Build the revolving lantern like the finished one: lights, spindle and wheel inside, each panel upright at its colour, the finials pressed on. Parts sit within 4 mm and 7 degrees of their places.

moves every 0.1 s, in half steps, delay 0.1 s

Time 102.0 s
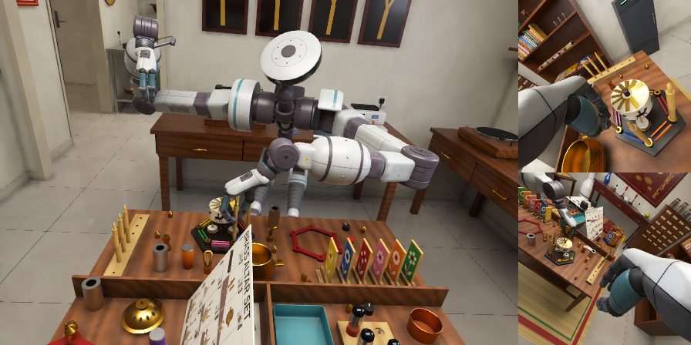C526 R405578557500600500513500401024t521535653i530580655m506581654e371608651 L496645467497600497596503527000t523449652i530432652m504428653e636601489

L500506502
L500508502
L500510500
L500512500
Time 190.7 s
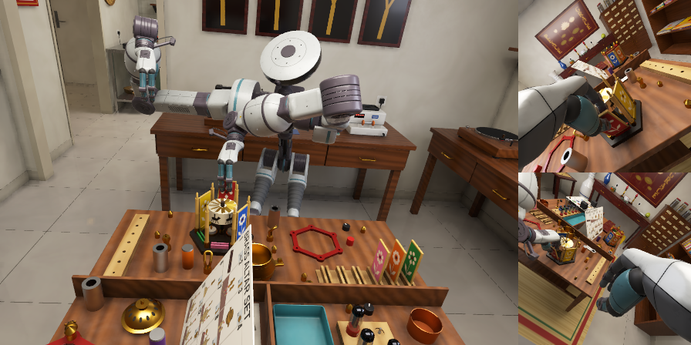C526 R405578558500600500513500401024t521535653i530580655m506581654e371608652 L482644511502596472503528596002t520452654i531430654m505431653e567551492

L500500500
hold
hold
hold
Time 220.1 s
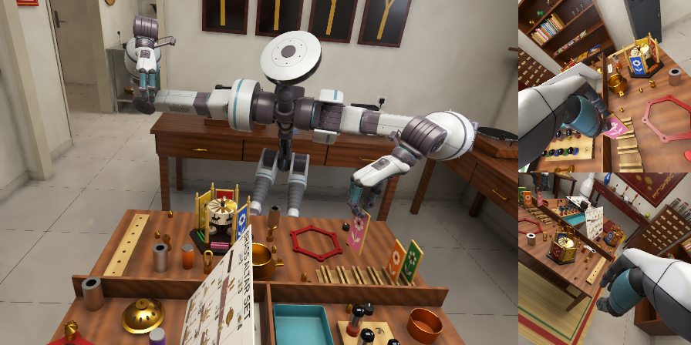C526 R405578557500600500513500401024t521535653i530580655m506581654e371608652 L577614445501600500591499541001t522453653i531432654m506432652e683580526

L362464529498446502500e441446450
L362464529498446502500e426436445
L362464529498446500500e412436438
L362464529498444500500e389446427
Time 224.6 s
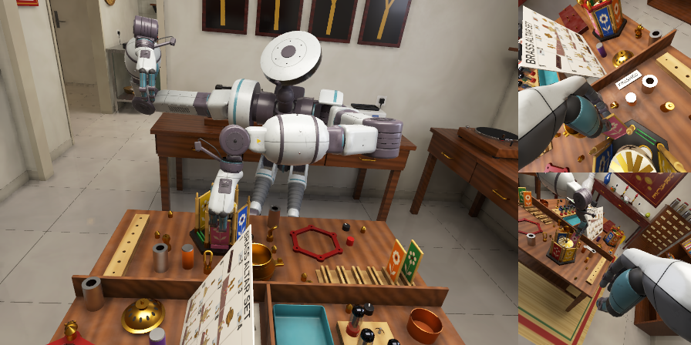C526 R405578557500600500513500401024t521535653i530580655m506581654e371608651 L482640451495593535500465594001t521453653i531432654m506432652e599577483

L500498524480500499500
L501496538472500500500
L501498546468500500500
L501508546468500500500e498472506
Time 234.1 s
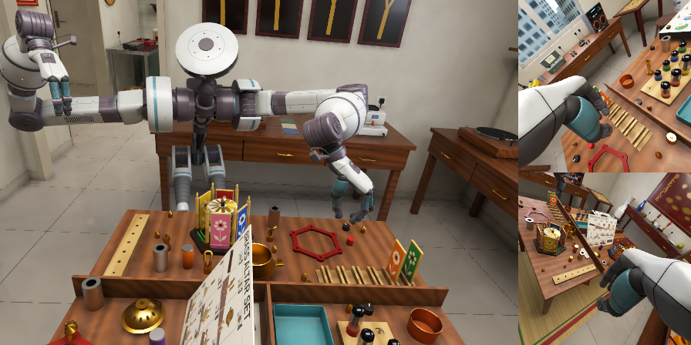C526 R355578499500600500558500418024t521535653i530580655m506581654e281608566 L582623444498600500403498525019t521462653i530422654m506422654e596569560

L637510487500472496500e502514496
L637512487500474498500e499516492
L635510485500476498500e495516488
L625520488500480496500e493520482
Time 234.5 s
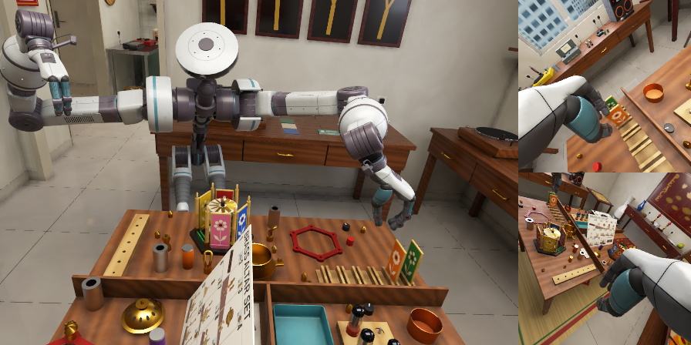C526 R355578499500600500558500418024t521535653i530580655m506581654e281608566 L610625443498600500400498505019t521462653i530422654m506422654e596572559

L605528487500484496500e491522483
L570542491498488496500e495524484
L536546494e499522488
L512536497500498498500e500516496
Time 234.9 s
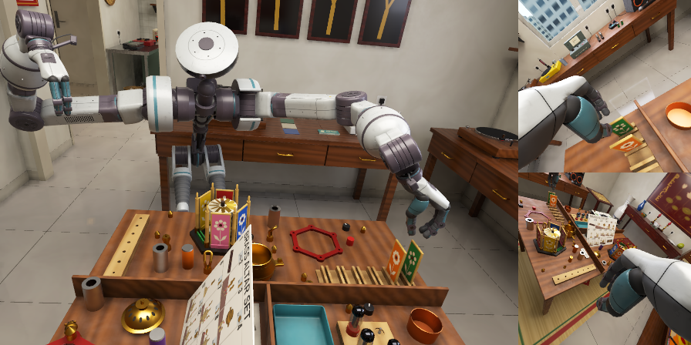C526 R355579499500600500558500418024t521535653i530580655m506581654e281608566 L630632441499600500400499494019t521462653i530422654m506422654e595576556

hold
hold
hold
hold
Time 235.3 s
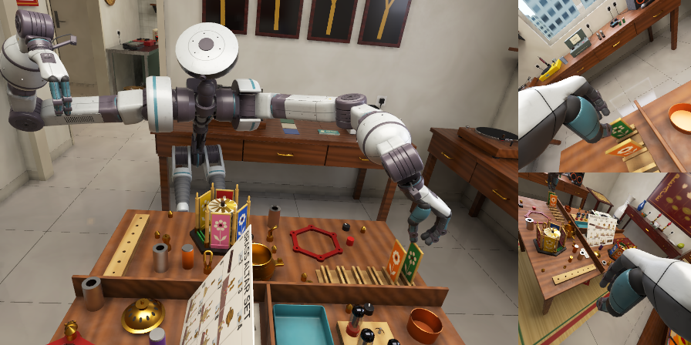C526 R355578499500600500558500418024t521535653i530580655m506581654e281608566 L630635441500600500400500494019t521462653i530422654m506422654e595577555

hold
L500514496
L497530492498498498500
L498544494
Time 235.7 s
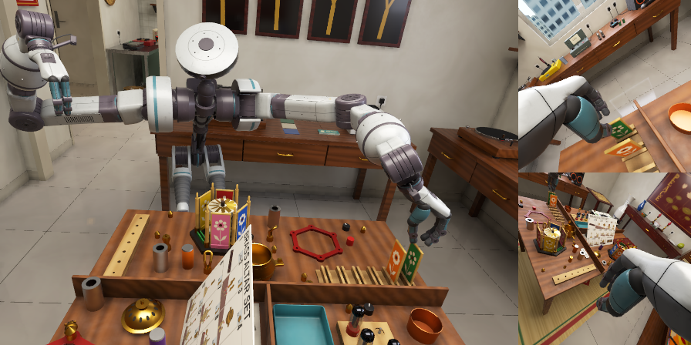C526 R355578499500600500558500418024t521535653i530580655m506581654e281608566 L630637441500600500400500493019t521462653i530422654m506422654e595579555

L498542496
L500528500
hold
hold
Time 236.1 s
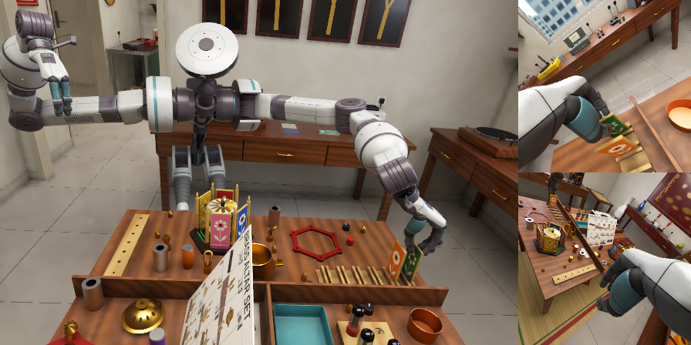C526 R355578499500600500558500418024t521535653i530580655m506581654e281608566 L630644440501600499400501493019t521462653i530422654m506422654e595582554

hold
Lt500497501i500503500m499503500
Lt500496500m500504499
Lt500495500i500503500m500505499
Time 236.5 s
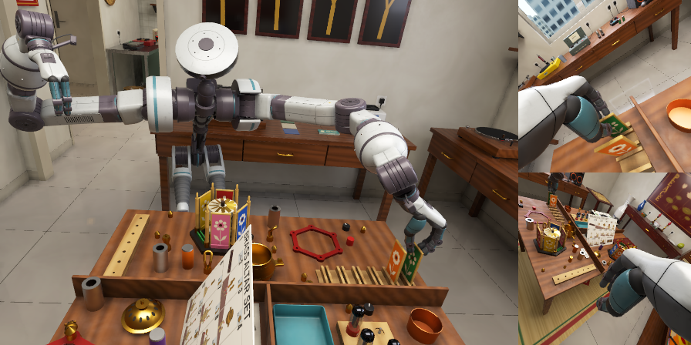C526 R355578499500600500558500418024t521535653i530580655m506581654e281608566 L630643440501600499400501493015t521460654i530424654m506425654e595582554

Lt501493499i500504500m500505499
Lt501493499m500505499
Lt501493499i500505499m500505499
Lt501493499i500506499m500505499
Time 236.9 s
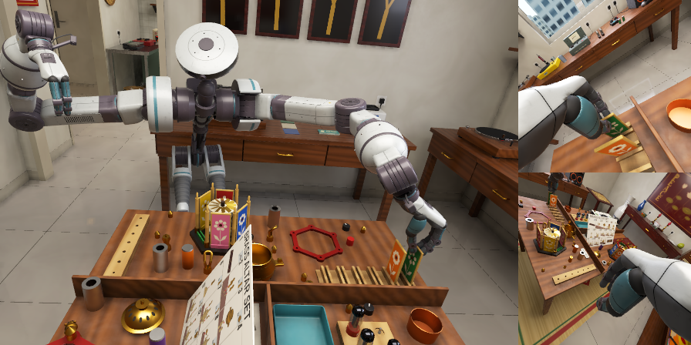C526 R355578499500600500558500418024t521535653i530580655m506581654e281608566 L630643440501600499400501493004t522453653i530428654m506430653e595581554

Lt501492498i500506498m501505498
Lt501491498i500507498m501506497
Lt500489497m501506497
Li500507498m500506497
Lt500488496
L500498500t499487496i499507498
L500480500
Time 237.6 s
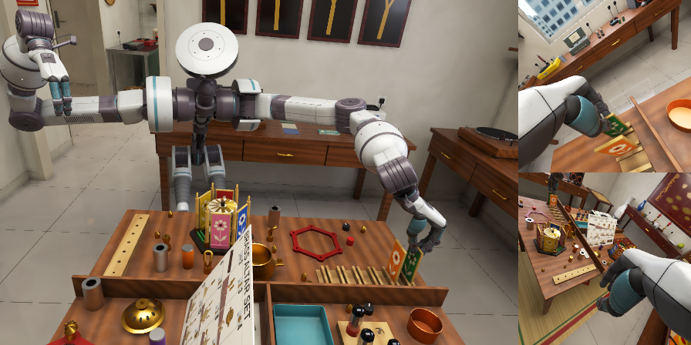C526 R355578499500600500558500418024t521535653i530580655m506581654e281608566 L630643440501600499400501493001t522452653i531431654m506431653e595581554

L500454500500502500500e498476502
L498418500500510500500e499456508
L492392503500518500500
L482372505500528500500
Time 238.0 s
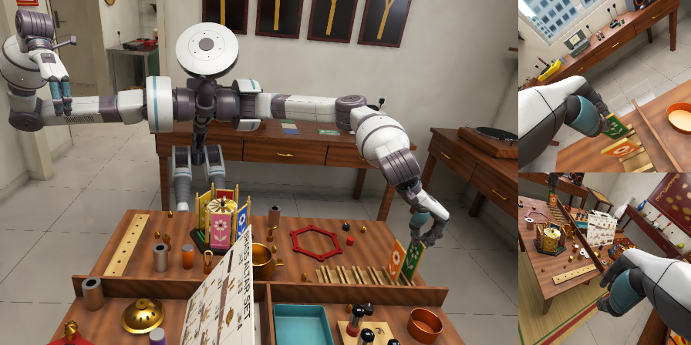C526 R355578499500600500558500418024t521535653i530580655m506581654e281608566 L630632440501600499400501497001t521452653i530431654m506431653e595574557

L472366508500534502500e510446535
L456366509500540502500e511446541
L441372512500544500500e511450541
L423384517500548500500e513458545
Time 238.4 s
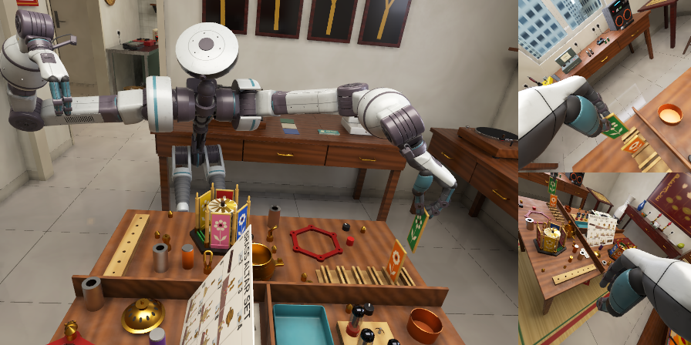C526 R355578499500600500558500419024t521535653i530580655m506581654e281608566 L623605442500600499403500522001t521452653i530431654m506431653e598564565

L409394520500550500500e511460543
L395410525500552502500e514482535
L385422526500556502500e516500529
L378438528502558502500e515512521
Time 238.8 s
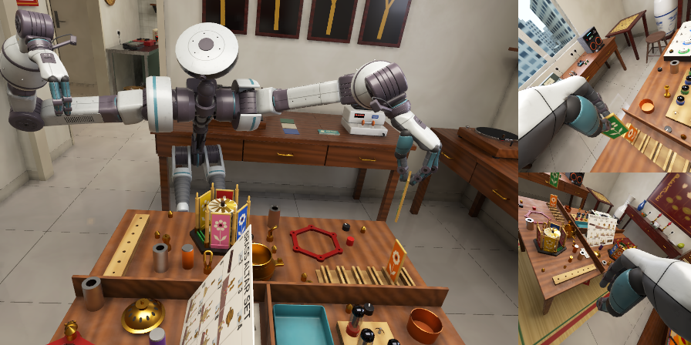C526 R355578499500600500558500418024t521535653i530580655m506581654e281608566 L603584446501600499417501555001t521452653i530431654m506431653e600559572

L372450529502560502500e513516515
L366462529500562502500
L364472529500562504500
L362482531502562504500
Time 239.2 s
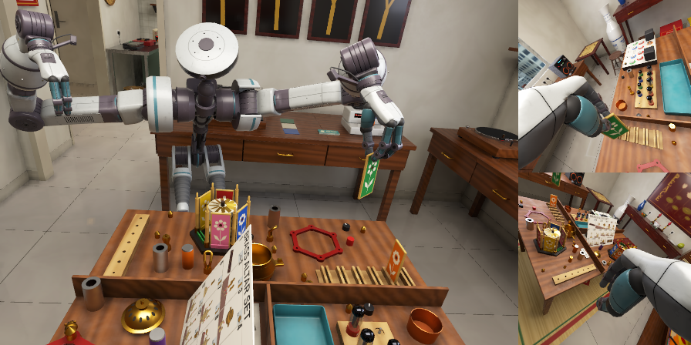C526 R355578499500600500558500418024t521535653i530580655m506581654e281608566 L577574451501600499447502585001t521452653i530431654m506431653e602562575

L360488531502564504500e500502498
L360496529502564502500e495500490
L360496529502564504500e493506482
L360502529502562504500e488508473
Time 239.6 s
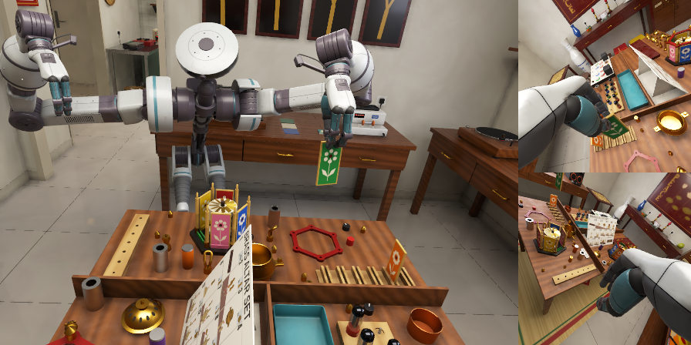C526 R355578499500600500558500419024t521535653i530580655m506581654e281608566 L549571457501600499489501599001t521452653i530431654m506431653e601562573

L360502529502562504500e484506467
L358502532502560502500e477504457
L358502532502558504500e473508450
L356504530502556504500e466502446
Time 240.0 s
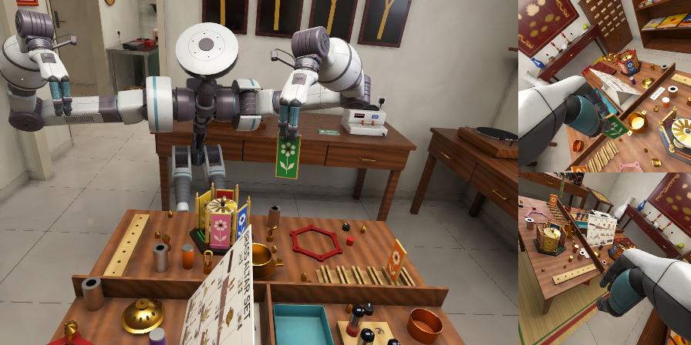C526 R355578499500600500558500418024t521535653i530580655m506581654e281608566 L520571463501600499532500595001t521452653i530431654m506431653e597562565

L358506530502554504500
L360514529502552502500
L362526529502548502500e451510433
L369546527502544502500e454518437
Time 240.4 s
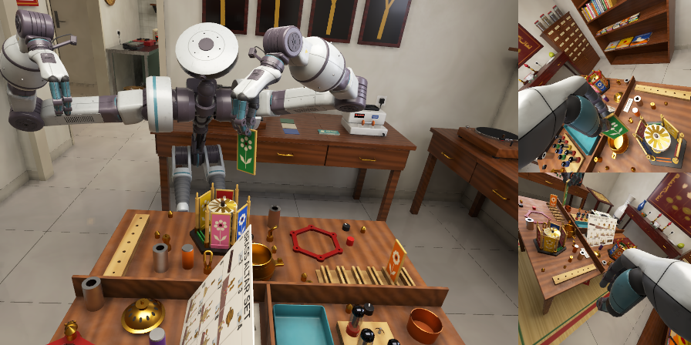C526 R355578499500600500558500418024t521535653i530580655m506581654e281608566 L491573468501600499564500577001t521452653i530431654m506431653e589563552

L381564524502540504500e458530441
L409584518502534504500e473548452
L441594512500526504500e486552467
L470586506500518502500
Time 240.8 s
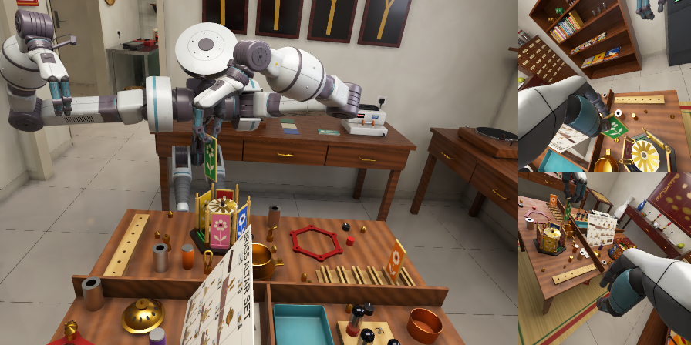C526 R355578499500600500558500418024t521535653i530580655m506581654e281608566 L470586472500600499582500557001t521452653i530430654m506431653e583570543

L488566503502510502500
L496536500
hold
hold
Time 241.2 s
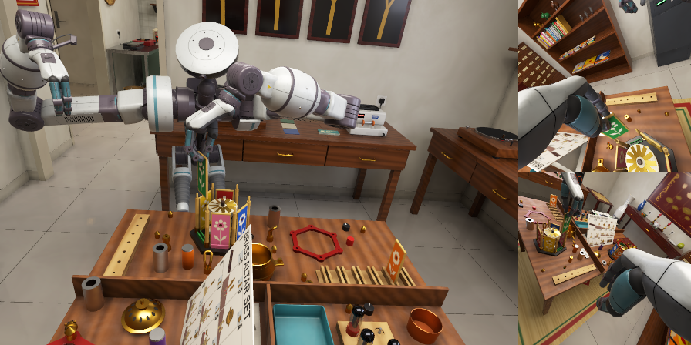C526 R355578499500600500558500418024t521535653i530580655m506581654e281608566 L467597473500600500586500551001t521452653i530430654m506431653e583575541

hold
hold
hold
L502510502502504502500
L500524504506506502500
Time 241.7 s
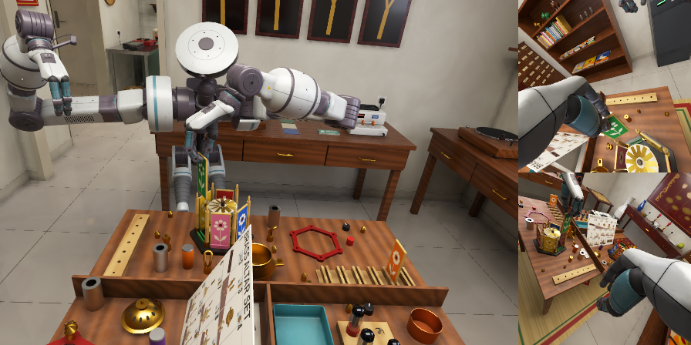C526 R355578499500600500558500418024t521535653i530580655m506581654e281608566 L467598473499600500586501551001t521452653i530430654m506431653e583576541

L496552500508506497500
L487574493507502491500e485520481
L479588487511500483500e468510468
L471588486513500479500e453500459
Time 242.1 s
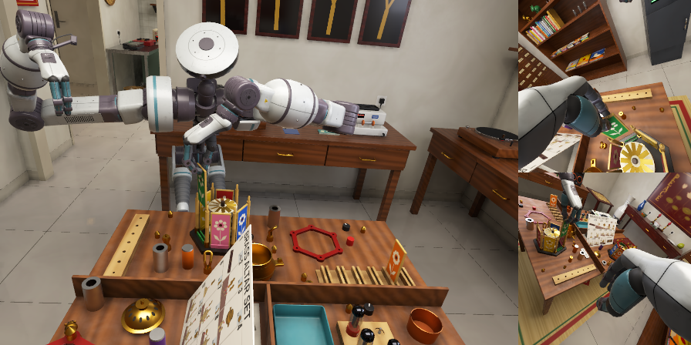C526 R355578499500600500558500419024t521535653i530580655m506581654e281608566 L465611472504600507587493549001t521452653i530431654m506431653e580580538

L469586484512500475500
L469588484512500475500
L471586484513500477500
L475578486511500479500e447510461
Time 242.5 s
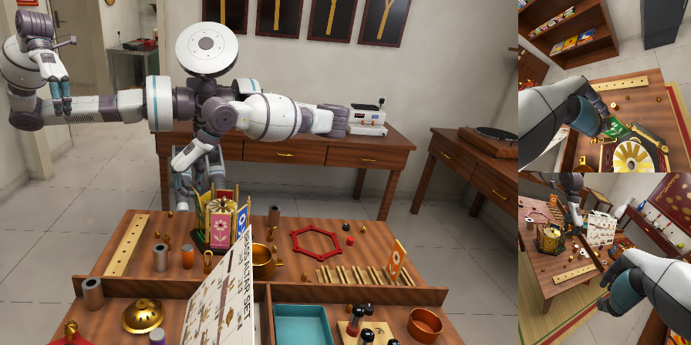C526 R355578499500600500558500418024t521535653i530580655m506581654e281608566 L460629469521596517584474547001t521452653i530430654m506431653e569582528

L483558489507500485500e462502474
L492538497e481504487
L496516498500500498500e496506496
L500508502
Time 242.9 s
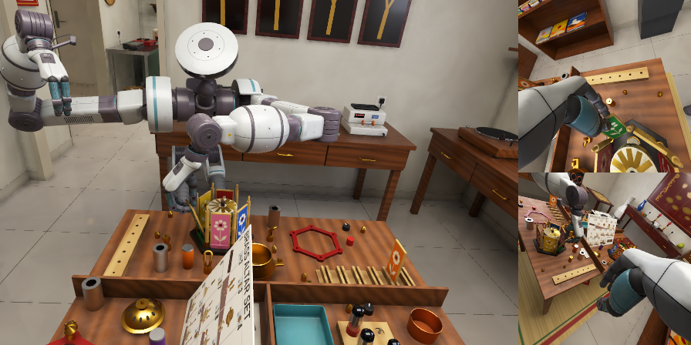C526 R355578499500600500558500419024t521535653i530580655m506581654e281608566 L458638468527594521582466546001t521452653i530430654m506431653e563583524

hold
hold
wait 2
L500498500
L498498498502500498500
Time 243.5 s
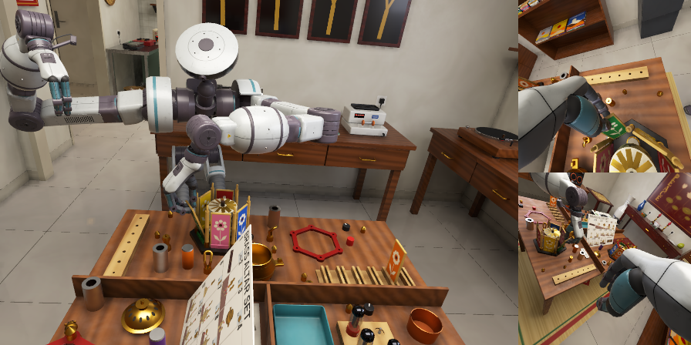C526 R355578499500600500558500418024t521535653i530580655m506581654e281608566 L458638468527594520582466546001t521452653i530430654m506431653e563583524

L498504498
L498512500
L496512498
L496506496498500502500
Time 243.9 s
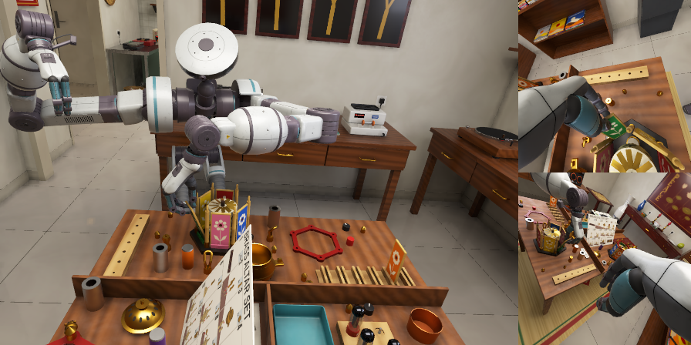C526 R355579499500600500558500418024t521535653i530580655m506581654e281608566 L458639468528594521582465546001t521452653i530430654m506431653e562584523

L504500504495500508500
L519498513491500517500
L535496520486500525500
L542498521484500529500e588538562
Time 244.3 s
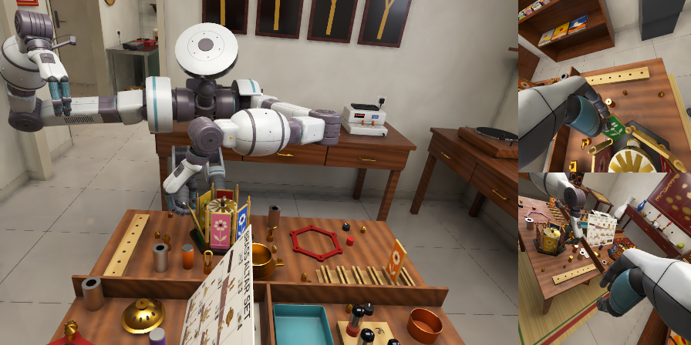C526 R355579499500600500558500418024t521535653i530580655m506581654e281608566 L459640469521596517584473547001t521452653i530430655m506431653e571588528

L542502521484500529500e582540565
L535506520486500527500e574540563
L525510516491500519500e551536547
L517510509495500512500
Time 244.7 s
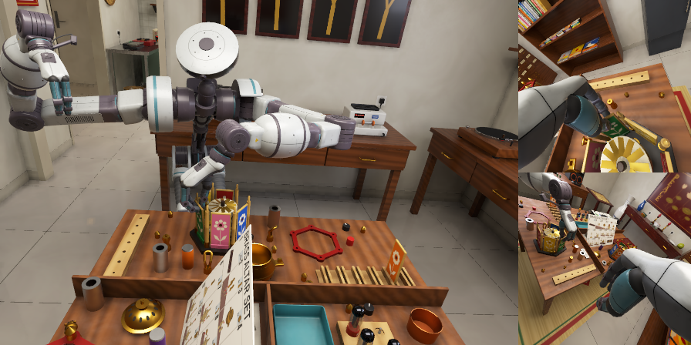C526 R355579499500600500558500418024t521535653i530580655m506581654e281608566 L466640473502600505587496549001t521452653i530430655m506431653e586596541

hold
hold
hold
hold
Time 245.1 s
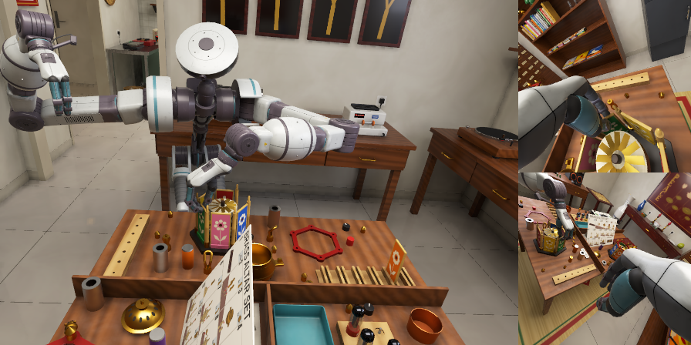C526 R355578499500600500558500418024t521535653i530580655m506581654e281608566 L467641473499600504587500549001t521452653i530430655m506431653e587598543

hold
Lt498503499i500497500m500497500
Lt499502499i499497500
Lt500502499i499497500m501497500
Lt501503499i499497500m501497499
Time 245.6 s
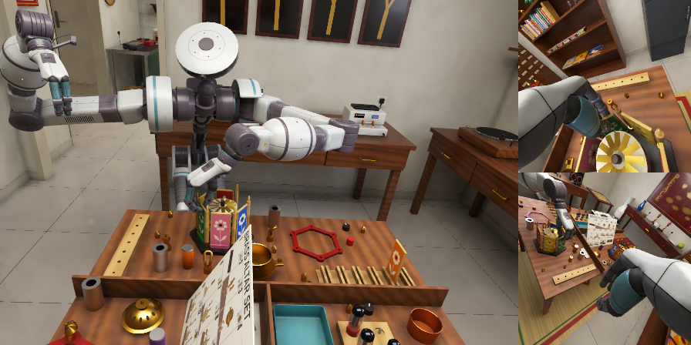C526 R355578499500600500558500418024t521535653i530580655m506581654e281608566 L467641473499600504587499549006t521454653i529428654m506428653e587598543

Lt499506500i500497500m500497499
Lt498506501i501497500m499495501
Li501497500m499496502
Lt498502500
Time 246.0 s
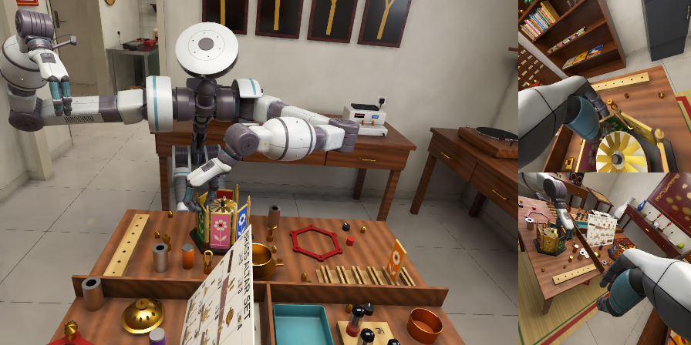C526 R355578499500600500558500418024t521535653i530580655m506581654e281608566 L467641473499600504587499549015t520460653i529425654m506424653e587598543

Lm500499501
hold
Lm500500501
hold
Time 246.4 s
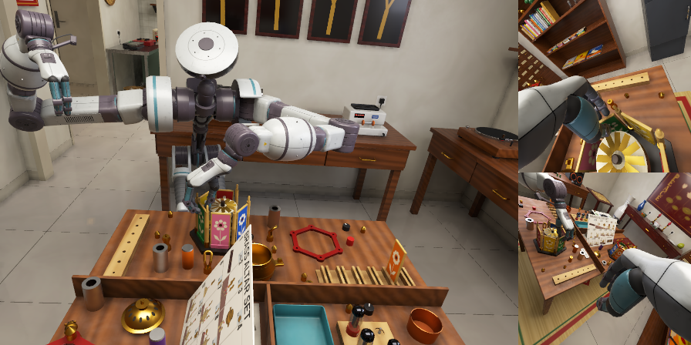C526 R355578499500600500558500418024t521535653i530580655m506581654e281608566 L467641473499600504587499549018t518461653i530423654m506422654e587598543

L500496500t503501500i500499500m500499500
L500472500t503501501
L504442500500496500500
L518420497500486500500e507454510
L540414491500476500500e520446525
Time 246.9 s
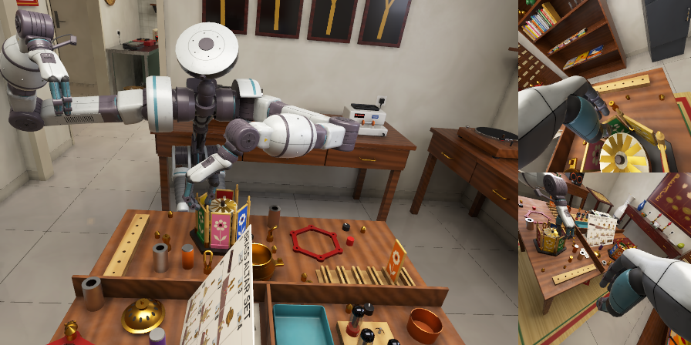C526 R355578499500600500558500418024t521535653i530580655m506581654e281608566 L468634473499600504586499551020t521462653i530422654m506421654e587593543

L573426483500466500500e535452544
L605448475500456498500e548464561
L628472469500446498500e553478571
L634486465500440498500e551482573
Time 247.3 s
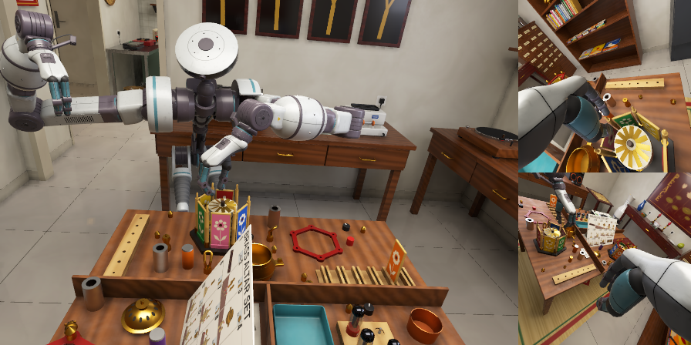C526 R355579499500600500558500418024t521535653i530580655m506581654e281608566 L484620470498600503570499571020t521462653i530422654m506421654e596585555

L636496465500434498500e547486571
L636500465500430498500e538486564
L636502467500428496500e530490552
L636500467500426496500e523488545
